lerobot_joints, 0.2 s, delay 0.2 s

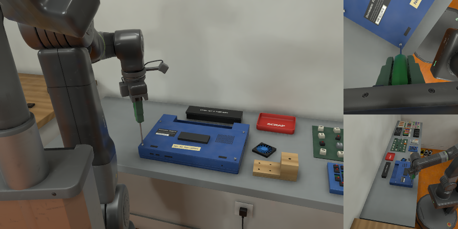R joints 0 5 100 0 75 73, 385 -64 972, 0 0 -100, -96 -30 0, 24. Torso joints 326. Base. Camera -486 -192 1438, 88 3 -47, 0 -100 -5
{"j1.pos": -0.4, "j2.pos": 5.3, "j3.pos": 100.0, "j4.pos": -0.2, "j5.pos": 74.5, "j6.pos": 73.3, "grip.pos": 22, "t1.pos": 325.7, "forward.pos": 0.0, "left.pos": 0.0, "turn_left.pos": 0.0}

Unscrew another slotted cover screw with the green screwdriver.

{"j1.pos": -0.3, "j2.pos": 6.1, "j3.pos": 100.1, "j4.pos": -0.2, "j5.pos": 74.0, "j6.pos": 109.4, "grip.pos": 0, "t1.pos": 325.7, "forward.pos": 0.1, "left.pos": 0.2, "turn_left.pos": 0.0}
